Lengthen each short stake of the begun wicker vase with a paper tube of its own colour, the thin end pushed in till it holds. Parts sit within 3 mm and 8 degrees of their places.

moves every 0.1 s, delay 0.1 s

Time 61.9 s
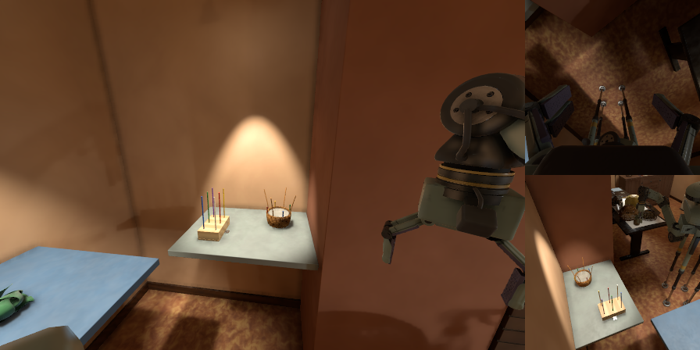C514 R567557309500600500576500435120e582539231 E541515

hold
B501501503
B505502510
B511505520
B517508530
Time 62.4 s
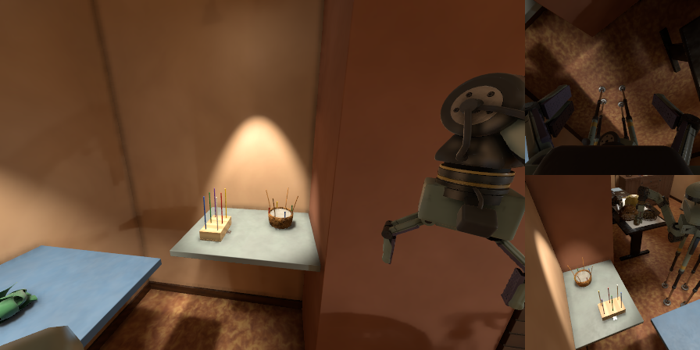C514 R567557309500600500576500435120e583539231 E541515

B522512540
B527514549
B531516557
B534518564
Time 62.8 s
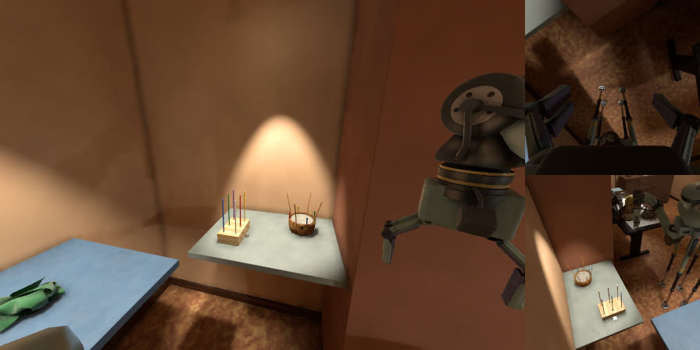C514 R567557309500600500576500435120e582539231 E541515

B537521571
B539522576
B542523580
B543524581
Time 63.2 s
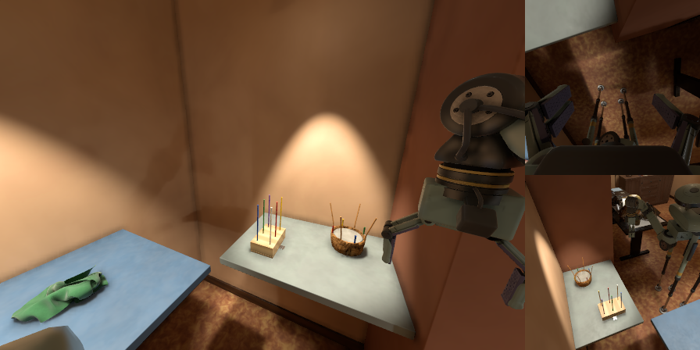C514 R567557309500600500576500435120e582539231 E541515

B544525583
B543524582
B542524582
B541523579
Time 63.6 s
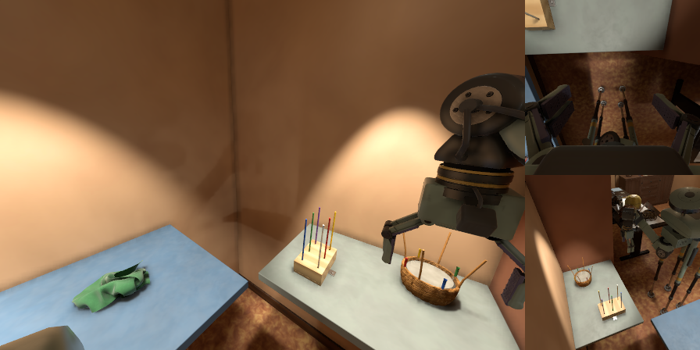C514 R567557309500600500576500435120e583539225 E541515

B538521573
B536520568
B533518562
B529515554
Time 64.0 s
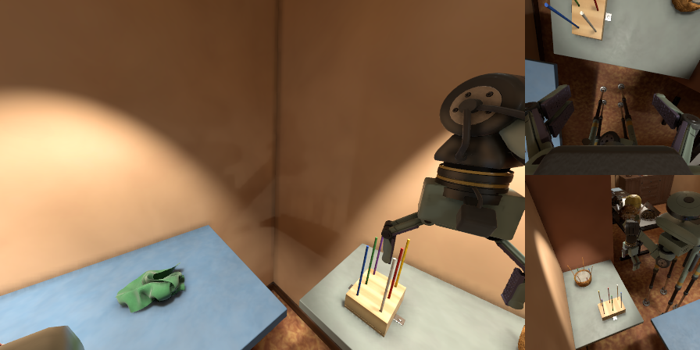C514 R567557309500600500576500435120e582539227 E541515

B524512546
B520510537
B515508528
B509505517
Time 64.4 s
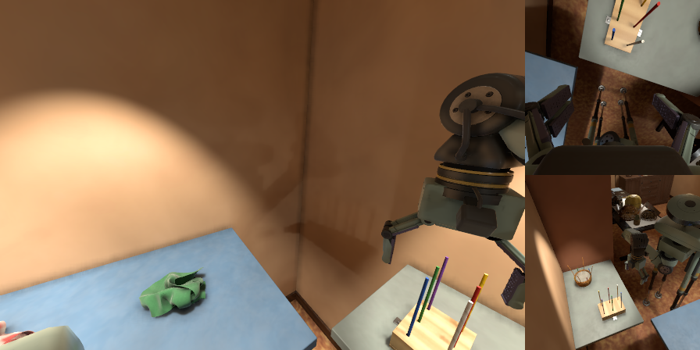C514 R567557309500600500576500435120e583539229 E541515

B504502508
hold
hold
hold
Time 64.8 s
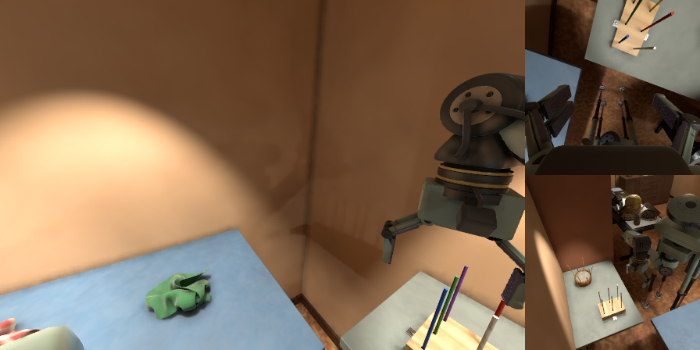C514 R567557309500600500576500435120e582539231 E541515

hold
hold
R500496500e500496500
R500488500e500488500
R500480500e500480500
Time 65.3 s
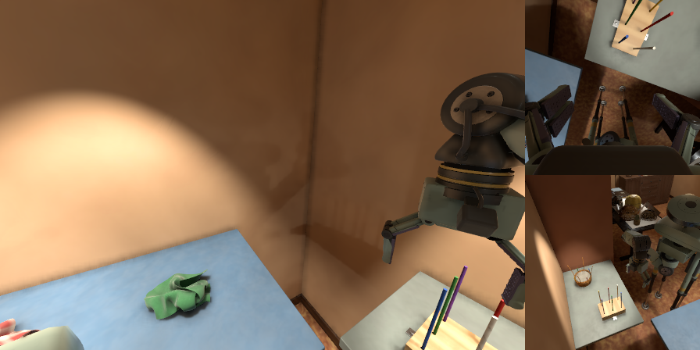C514 R567557309500600500576500435120e582539231 E541515

R500474500e499476501
R500473500e499476502
R500475500e499477501
R500478500e500478500
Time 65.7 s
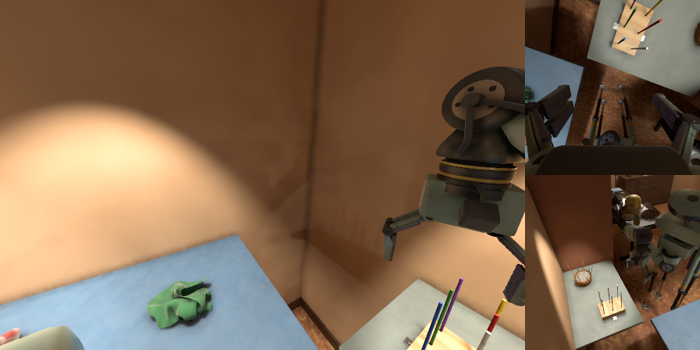C514 R567555309500600500576500435120e582539231 E541515

R500477500e500477500
R500478500e500478500
R500479500e500478500
R500482500e501479499
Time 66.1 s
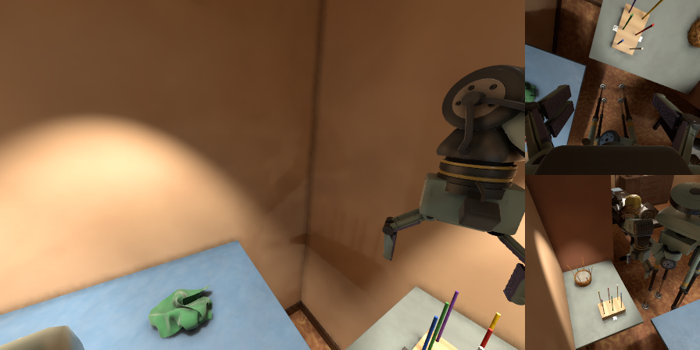C514 R567555308500600500576500435120e582540231 E541515

R500488500e502483498
R500495500
hold
hold
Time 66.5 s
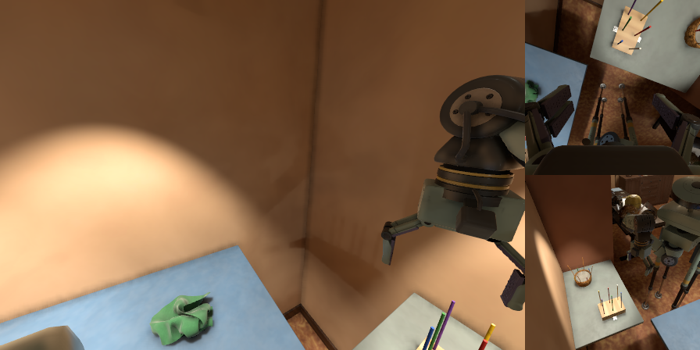C514 R567557309500600500576500435120e583539231 E541515

hold
hold
E495502
E477508
E448519
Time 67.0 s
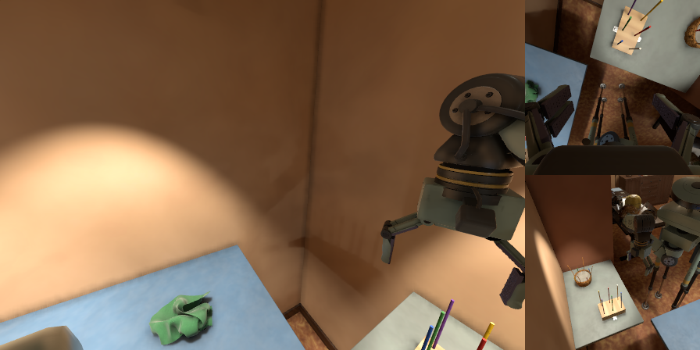C515 R566557309500600500576500435120e583539232 E541515

E413531
E382542
E360550
E350554
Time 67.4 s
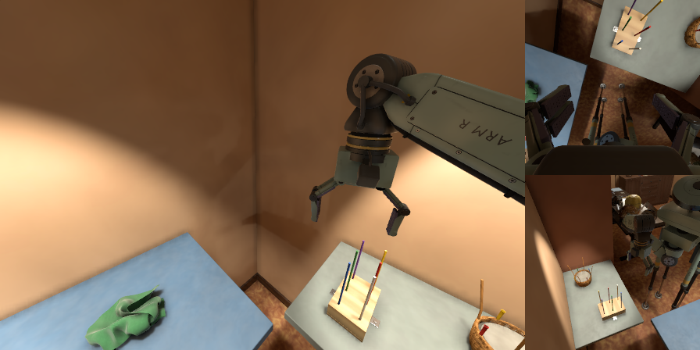C522 R534554327500600500594500466120e577537260 E520522

E353553
E368548
E396538
E431525
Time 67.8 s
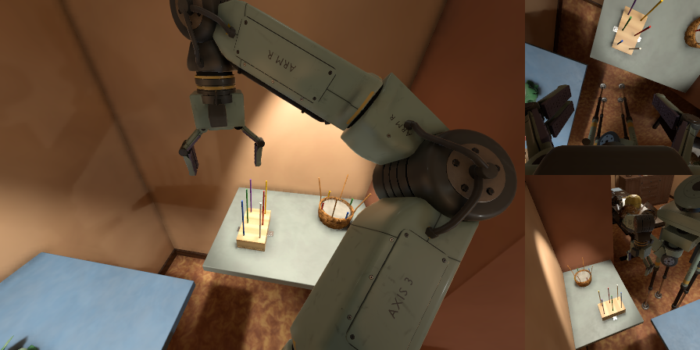C534 R473550331500600500597500524120e546532299 E486535

hold
hold
hold
hold
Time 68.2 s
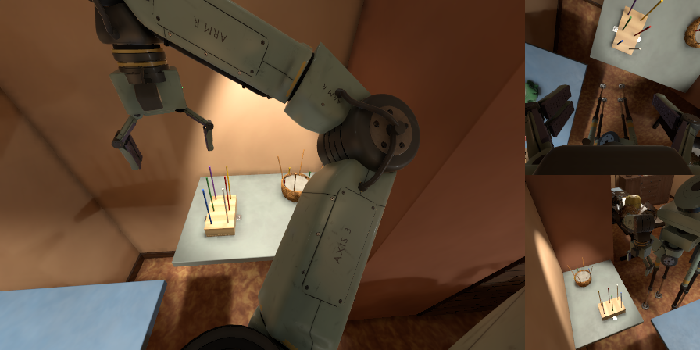C538 R455549325500600500591500541120e532531307 E476538

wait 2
R501505508502501501460
R502510518505502502460
R505518530508503503460
R506523539510503504460
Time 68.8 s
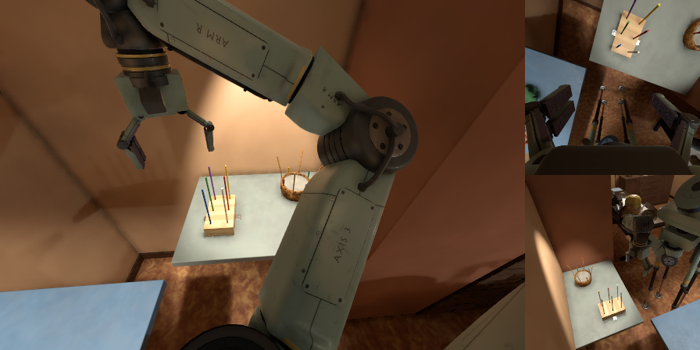C538 R456551330498600504592500539112e535534308 E476538

R507527545511504504460
R507526546512504505460e516518501
R507527546513504505460
R507527546513504505460
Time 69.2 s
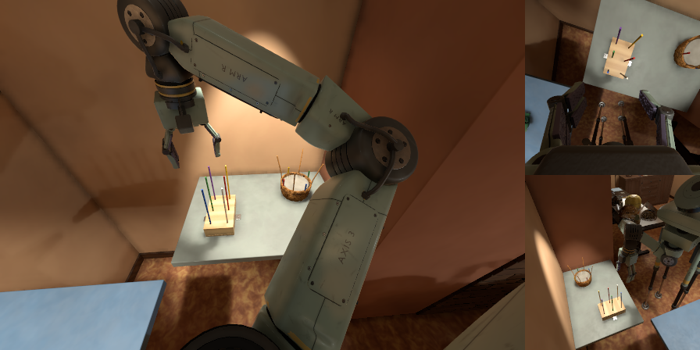C538 R459562348493598520594500534077e541542309 E476538

R507527546513504505460
R507525544513504505463
R506520536512504505500
R504516528510503504500
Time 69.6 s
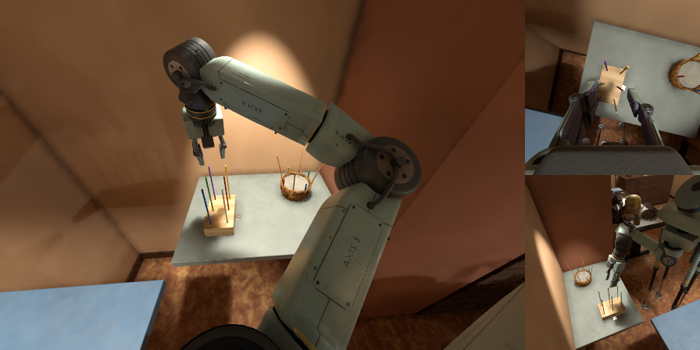C538 R461573366488592537596501529040e546550310 E476538

R504517527
R504519528
R504518526
R503514520
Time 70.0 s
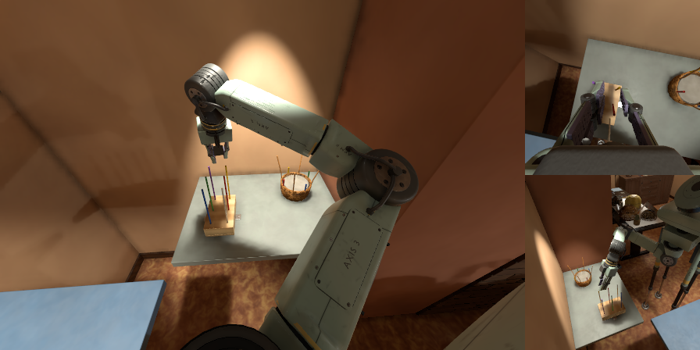C538 R463580378487590543596501527026e547555312 E476538

R502507511
R501503504501501500500
R500500500
hold
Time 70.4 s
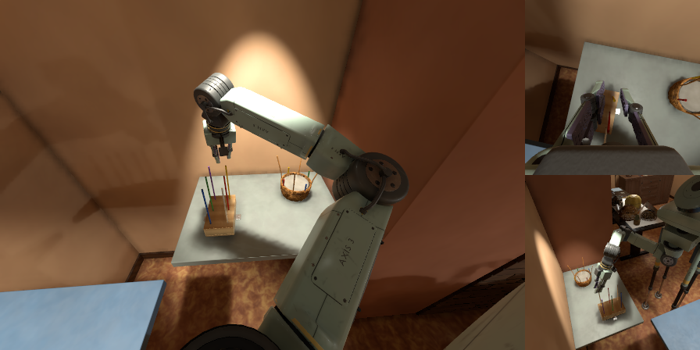C538 R464583382487589543596501526026e546556312 E476538

hold
hold
R500507499
R500515498
R501524498500499500500
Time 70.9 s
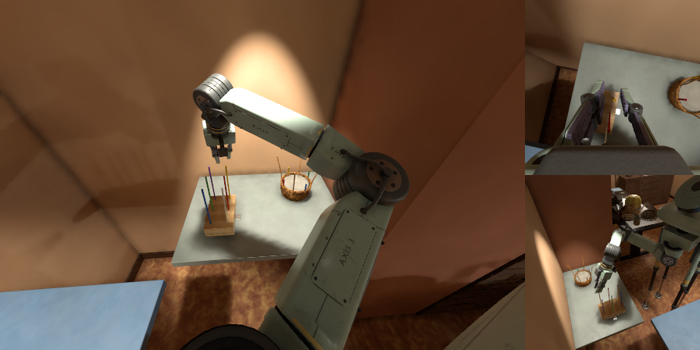C538 R464585381487589543596501526026e547558312 E476538

R501529498
R500531498
R500530499500500500488
R500525500
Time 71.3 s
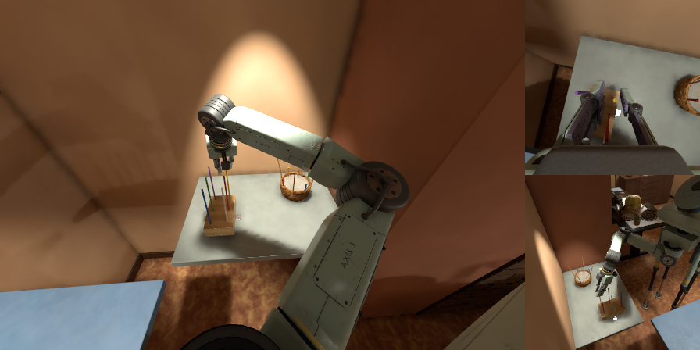C538 R464596381487589543596501527026e550563312 E476538

R500519500
R500511500
hold
hold
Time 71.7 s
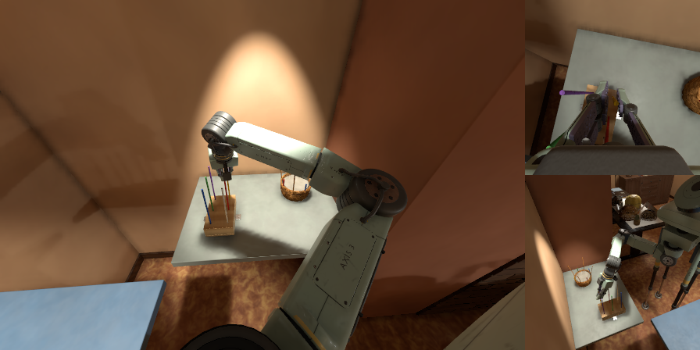C538 R464603381487589543596501527014e550566312 E476538

R500500500500500500486
R500500500
hold
hold
